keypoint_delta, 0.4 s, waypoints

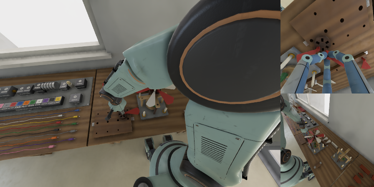R -131 564 221, -7 99 8, -59 -11 80, 4, tips 0 -8 146, 10 5 146, -9 4 146. Base. Camera 671, 0 86 51, 100 0 0

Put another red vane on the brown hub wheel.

R500505500497499504502500496t500506497i488497494m512495494
